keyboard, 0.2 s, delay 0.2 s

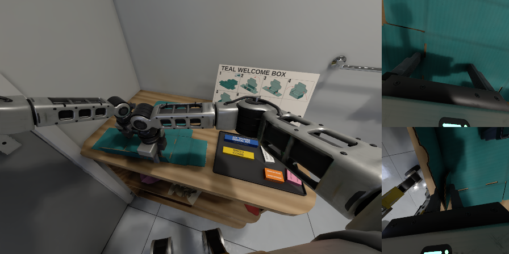R -130 443 266, 1 100 -1, 21 1 98, 21. L -248 476 391, 3 99 14, 98 0 -21, 109. Base. Head -8 46. Camera 492, 0 72 70, 100 0 0

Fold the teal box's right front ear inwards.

R> r1 x21
